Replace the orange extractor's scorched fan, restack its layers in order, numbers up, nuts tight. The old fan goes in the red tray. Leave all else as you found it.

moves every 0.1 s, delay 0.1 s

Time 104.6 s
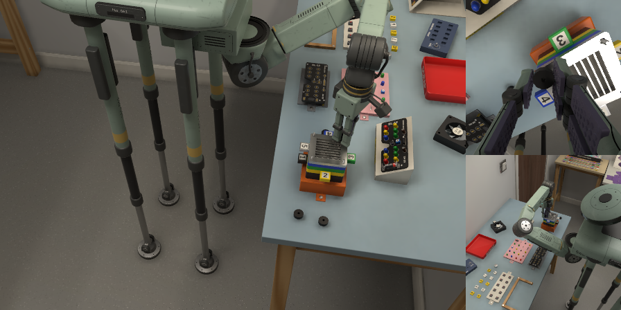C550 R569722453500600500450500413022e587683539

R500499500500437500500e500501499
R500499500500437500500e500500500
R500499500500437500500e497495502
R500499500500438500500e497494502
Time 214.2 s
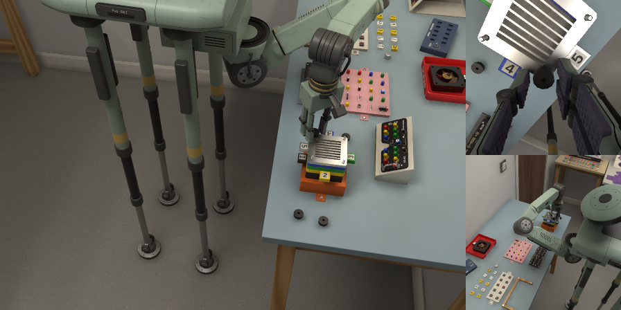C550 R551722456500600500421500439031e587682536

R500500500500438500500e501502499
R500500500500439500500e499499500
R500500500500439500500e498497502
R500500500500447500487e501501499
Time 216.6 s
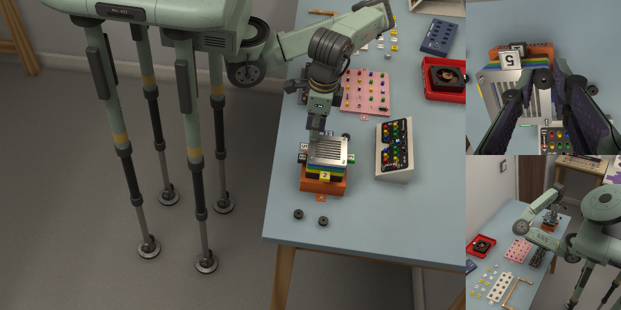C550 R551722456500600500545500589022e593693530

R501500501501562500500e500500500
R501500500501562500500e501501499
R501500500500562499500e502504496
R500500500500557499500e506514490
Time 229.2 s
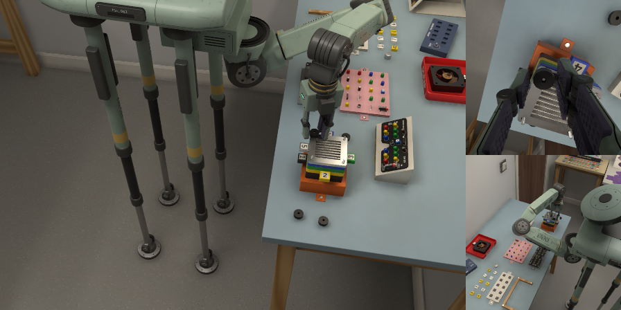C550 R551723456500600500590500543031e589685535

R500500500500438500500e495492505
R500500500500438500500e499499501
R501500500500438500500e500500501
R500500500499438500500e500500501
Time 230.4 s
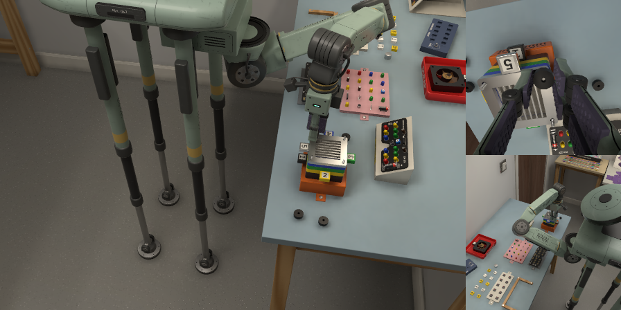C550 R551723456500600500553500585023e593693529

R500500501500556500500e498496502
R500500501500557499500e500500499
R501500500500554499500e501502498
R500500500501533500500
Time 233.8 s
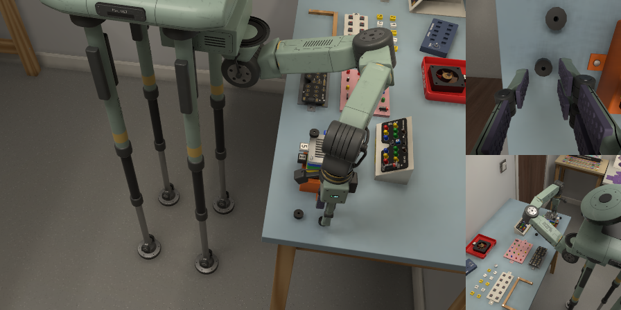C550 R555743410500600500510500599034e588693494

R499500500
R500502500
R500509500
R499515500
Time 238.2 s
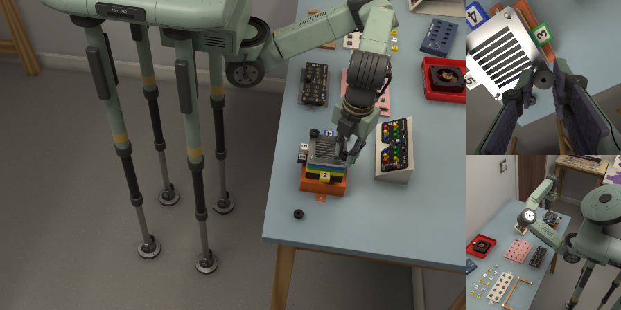C550 R566719435500600500582500443022e586679520

R500504501
R500504500
R500504500500500500500
hold
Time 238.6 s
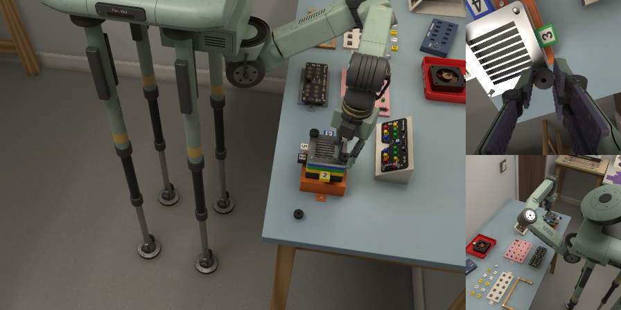C550 R566721435500600500585500448022e586678521

hold
hold
R500502500
R500503500500504500500
R500503500500525500500e508515495
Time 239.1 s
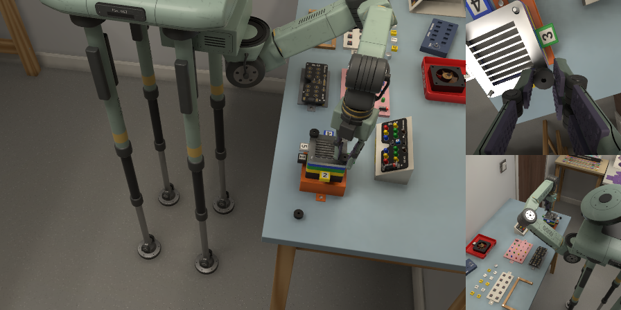C550 R566721435500600500585500448022e586679521

R500501500500547500500
R500500500500559500500
R500500500500562500500e512526487
R500500500500563500500e509521489
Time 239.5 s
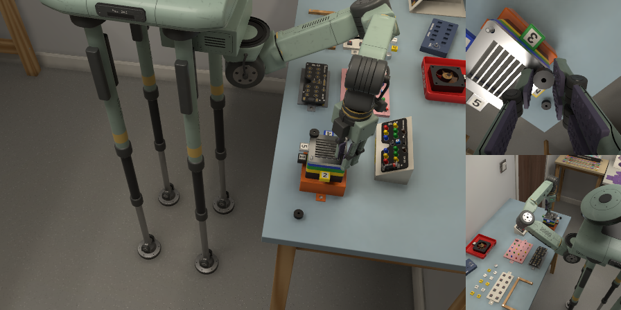C550 R566722435500600500535500406022e591689517

R500500500500563500500e505513494
R500500500500561500500e501502499
R500500500501561500500e500500500
R500500500501563500500e500499500
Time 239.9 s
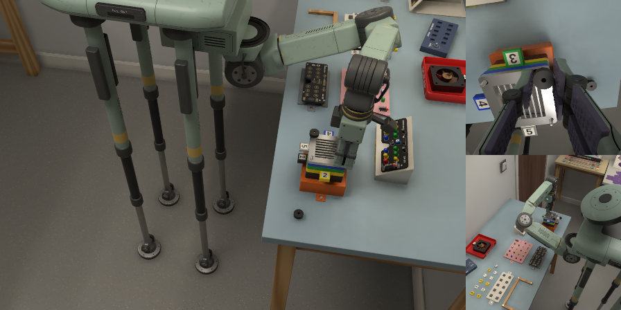C550 R566722435500600500448500414022e592692515

R500500500501562500500e499498500
R500500500501562500500e501503498
R500500500500561500500e500501499
R500500500500563500500e500499501
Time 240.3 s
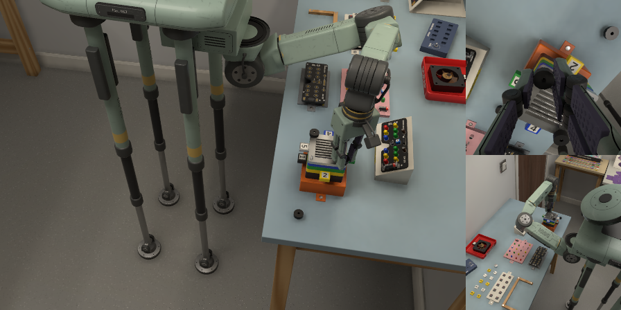C550 R566722435500600500401500487022e593692515

R500500500500563500500e500500500
R500500501500562500500e500500500
R500500501500562500500e500500501
R500500501500562500500e500500500
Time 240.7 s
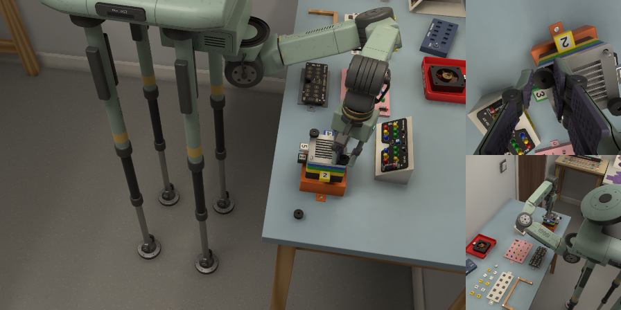C550 R566722434500600500428500569022e593692515

R500500501501562500500e500500500
R500500501500562500500e500500500
R500500501500562500500e499498501
R500500501500562500500e500500500
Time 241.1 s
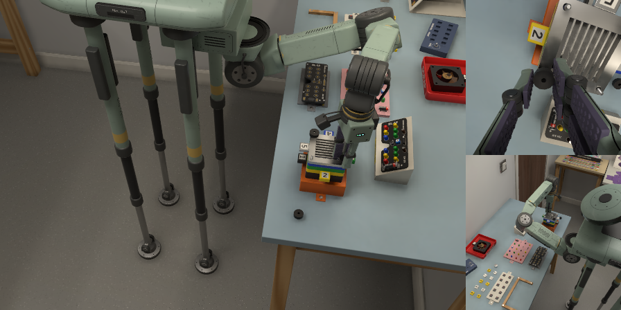C550 R566722434500600500509500600022e592692515

R500500501500563500500e501502499
R500500501500563499500e500500500
R500500501500562500500e501503499
R500500501501562500500e500500500
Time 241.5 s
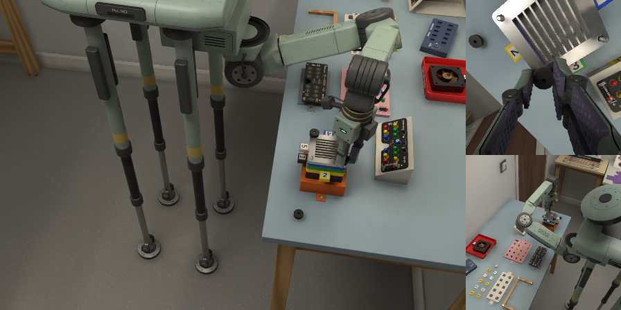C550 R566722434500600500584500555022e593693515

R500500501501558500500e501504497
R500500500500537500500
R500500500500515500500
hold
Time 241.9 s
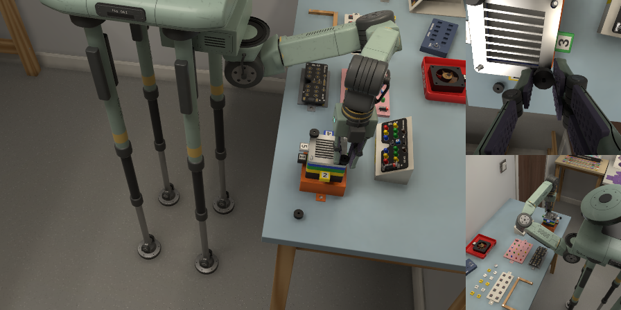C550 R566722435500600500600500492022e593694514

hold
R501500501500475500510
R500500500500451500509
R500500500500439500500
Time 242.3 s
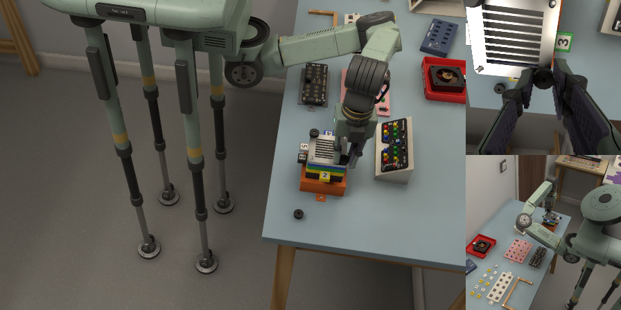C550 R566722435500600500599500515025e592691516

R500500500500439500500e488472513
R501500500500437500500e491480509
R500499500500439500500e496492504
R500500500500437500500e499498501
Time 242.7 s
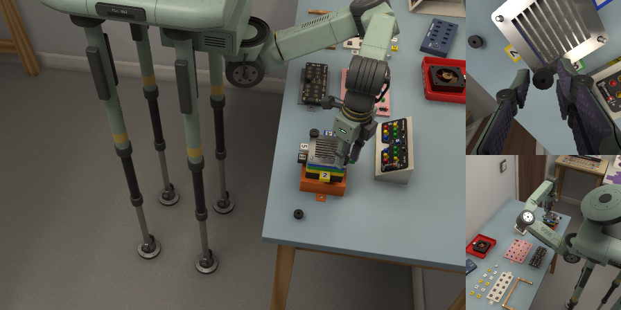C550 R566722435500600500551500586031e589683519

R500500500500437500500e501502500
R500500500500438500500e502503500
R500500500500438500500e500500501
R500500500500437499500e500500500
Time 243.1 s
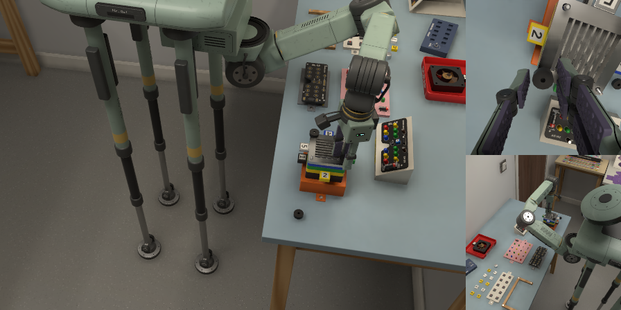C550 R566722435500600500465500594031e589683519

R500500500500439499500e501502500
R500500500500438500500e500500501
R500500500500438500500e500500501
R500500500500438500500e501502500
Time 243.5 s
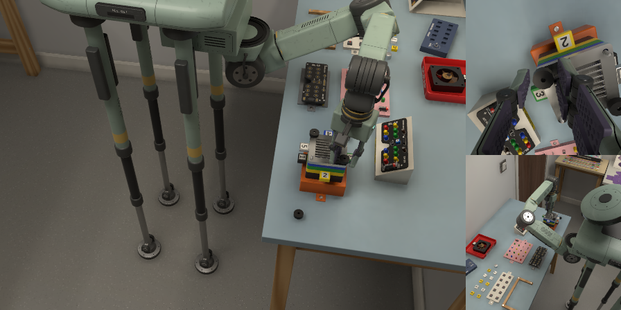C550 R566722435500600500405500532031e589683519

R500500500499437500500e501501500
R500500500500438500500e500499501
R500500500500437500500e501501499
R500500500500439500500e501502499
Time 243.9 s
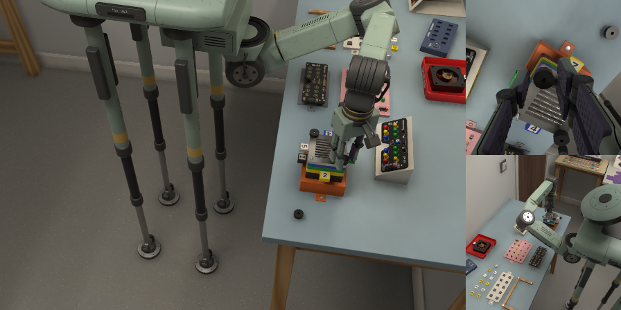C550 R566722435500600500417500445031e589684519

R500500500500439500500e499498501
R500500500500439500500e498497501
R500500500500437500500e498497501
R500500500500437500500e499499501
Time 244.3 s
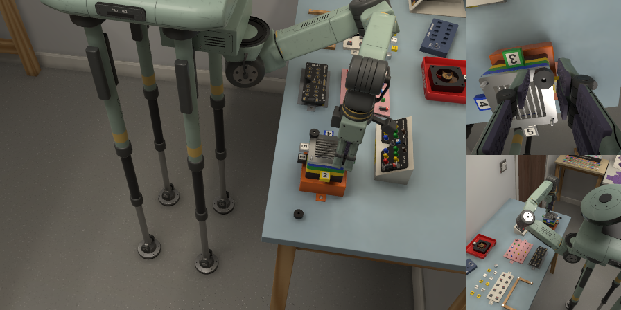C550 R566722435500600500490500401031e588683519

R500500500500445500487e503505498
R500500500500487500500e508516493
R500501500500533500500
R500501500500558500500e511527487
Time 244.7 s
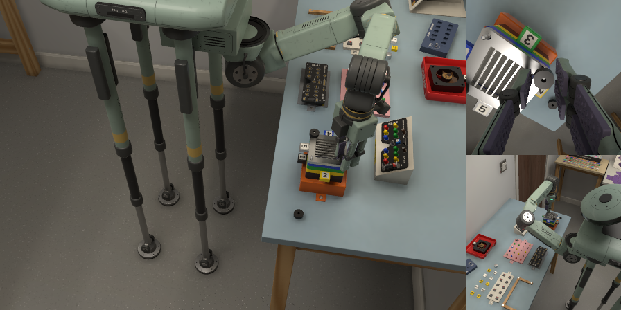C550 R566722435500600500533500406023e591688517

R500500500500562500500e506515492
R500500500500562500493e501503498
R500500500500563500500e500501500
R500500500500561500500e500500500
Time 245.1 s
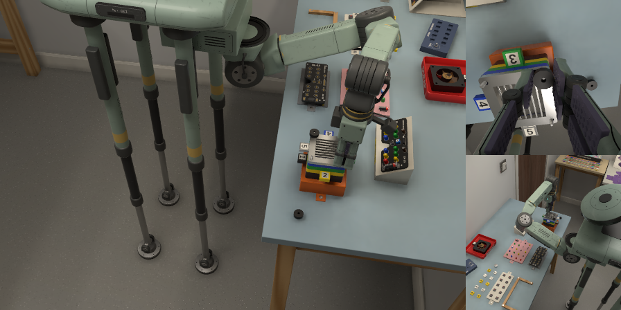C550 R566722435500600500448500414022e592692515

R500500500500563500500e500500500
R500500500500562500500e500499500
R500500500500563500500e500500500
R500500501500562500500e501503498
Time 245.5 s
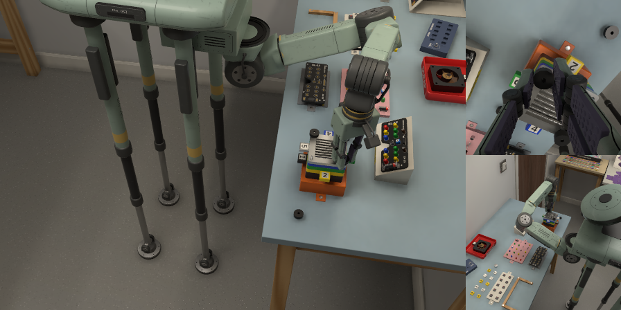C550 R566722434500600500400500498022e593692515

R500500501500563500500e500500500
R500500501500562500500e499498501
R500500501500562499500e500500500
R500500501500562499500e500500500
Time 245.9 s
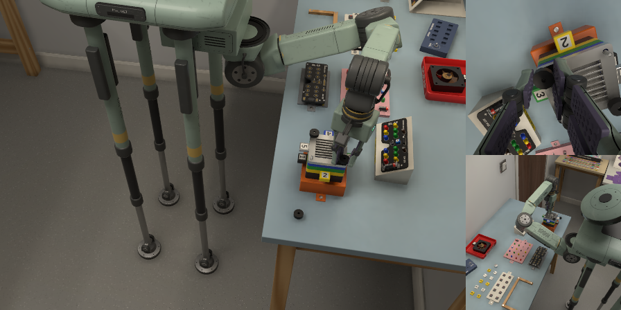C550 R566722434500600500428500570022e593692515

R500500501500562500500e500499500
R500500501500561500500e499499500
R500500501500563500500e499499500
R500500501500562500500e500500500
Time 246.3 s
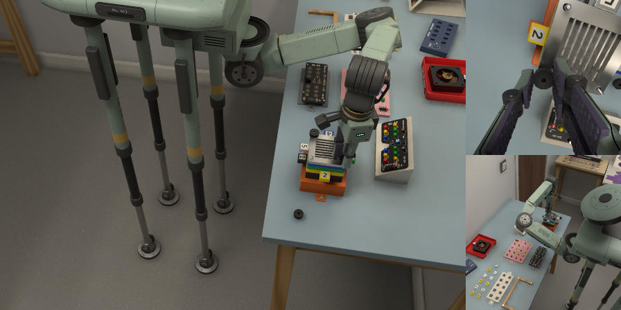C550 R566722434500600500510500600022e592692515

R500500501500562500500e500498501
R500500501500561500500e500499500
R500500501500562499500e500501499
R500500501500563499500
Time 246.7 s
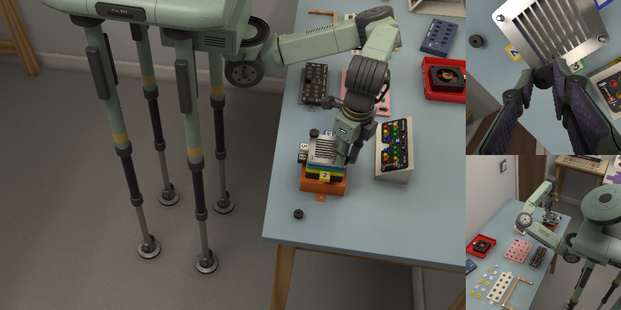C550 R566722435500600500583500555022e593692515

R500500500500558500500e502506496
R500500500501537500500e499497501
hold
hold
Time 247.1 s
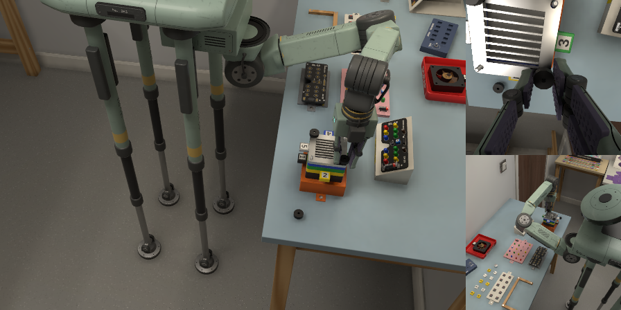C550 R566722435500600500600500491022e593693515

hold
R500500500500475500510
R500500500500450500509
R500500500500439500500
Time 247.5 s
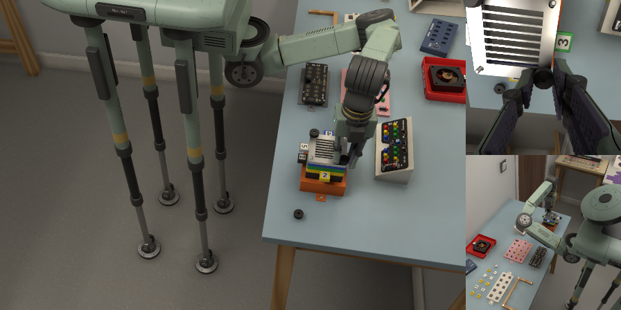C550 R566722435500600500599500514024e592690516

R500500500500438500500
R501500500500439500500e493485506
R501500500500438500500e499498502
R500500500500437500500e501502500
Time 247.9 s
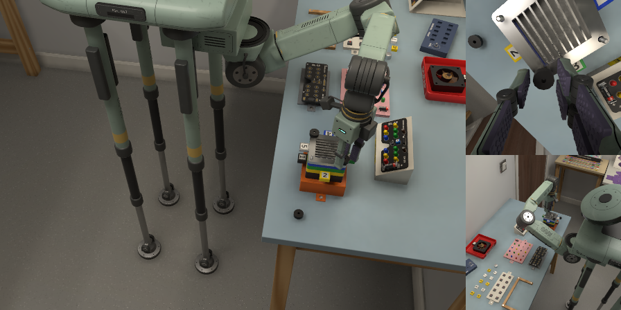C550 R566722435500600500551500586031e589684519

R500500500500438500500e500500501
R500499500500438500500e501501500
R500500500500439500500e502503500
R500501500500439500500e499498502
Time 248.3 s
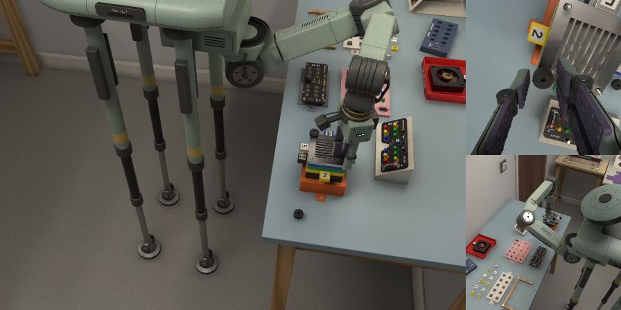C550 R566722435500600500464500593031e589684519

R500500500500439500500e499498502
R500499500500439500500e499499501
R500500500500437500500e499498501
R500500500500439500500e500500500
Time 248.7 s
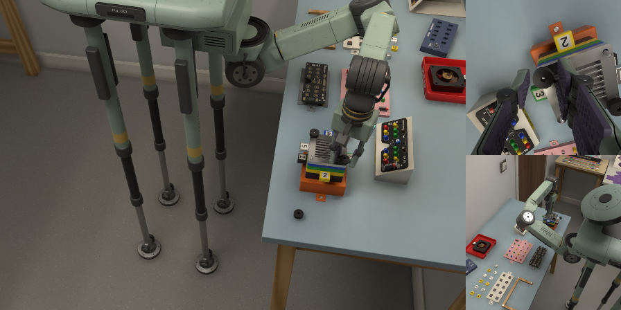C550 R566722435500600500405500531031e588683519

R499500500500438499500e502503499
R500500500500438500500e500500500
R500500500500437500500e500499501
R500500500500437500500e501502500
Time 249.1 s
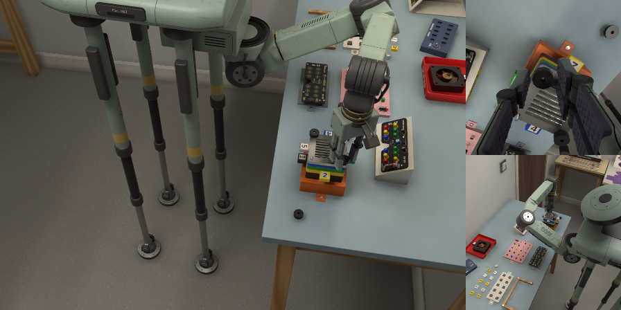C550 R566722435500600500423500436031e589683519

R500500500500438500500e500501500
R500500500500439500500e499499501
R500500500500438500500e501501500
R500500500500437500500e501502499
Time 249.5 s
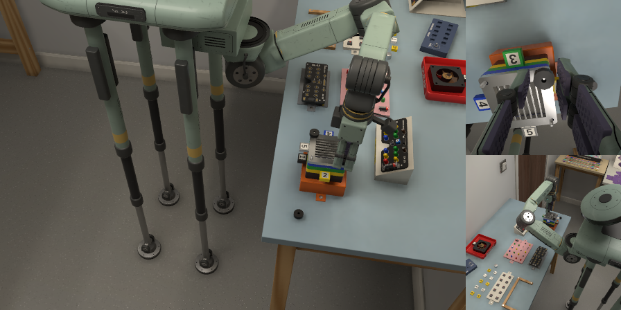C550 R566722435500600500490500400031e589683519

R500500500500446500487e501502499
R500500500500488500500
R500500500500534500500
R500501500500558500500e511526488
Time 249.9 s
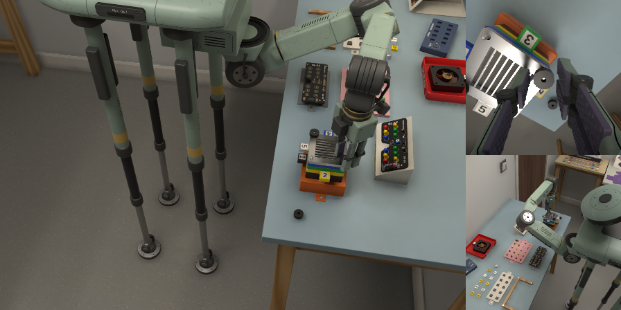C550 R566722435500600500533500406031e590687518

R500500500500562500500e508519490
R500500500500562499500e504511494
R500500500500561499500e500500499
R500501500500561500500e499498501
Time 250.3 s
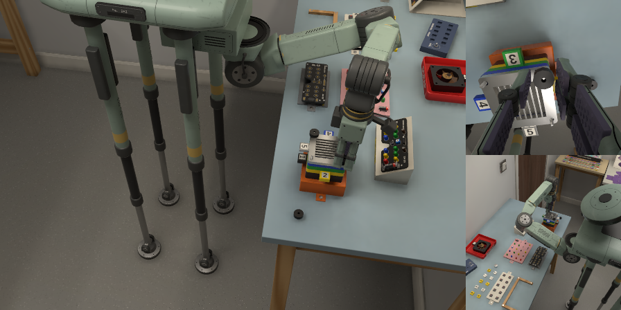C550 R566722435500600500448500415023e593692515

R500500500501562500500e500500500
R500500500500563500500e500500500
R500500500500563500494e500500500
R500500500500562500500e500500500
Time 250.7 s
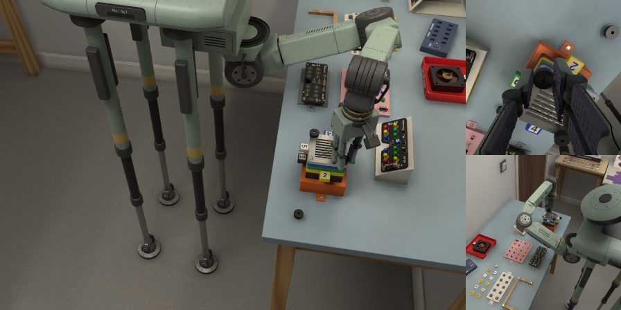C550 R566722435500600500401500487022e593692515

R500500500500563500500e500500500
R500500500500562500500e501502499
R500500501500562500500e500500500
R500500501500562500500e499498501
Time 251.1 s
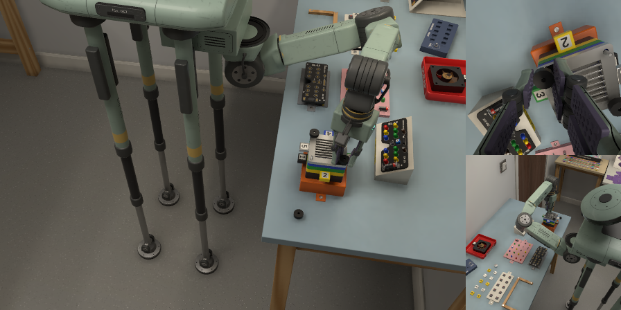C550 R566722434500600500428500569022e593693515

R500500501500563500500e500500500
R500500501500563499500e500500500
R500500501500562499500e500500500
R500500501500563500500e499499500
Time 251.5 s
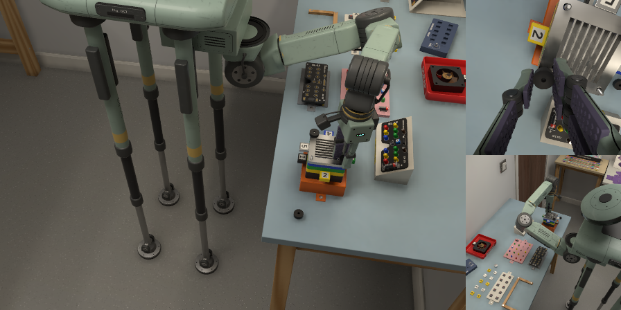C550 R566722434500600500510500600022e593692515

R500500501501561500500e499498500
R500500501501562500500e501502498
R500500501501562500500e500500499
R500500501500562499500e501504497
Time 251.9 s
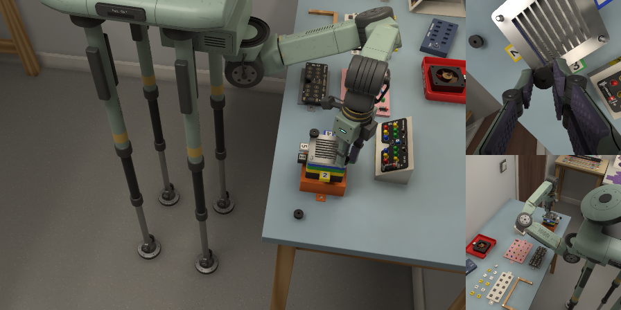C550 R566722434500600500584501554022e593693515

R500500501500558499500
R500500500500538500500
hold
hold
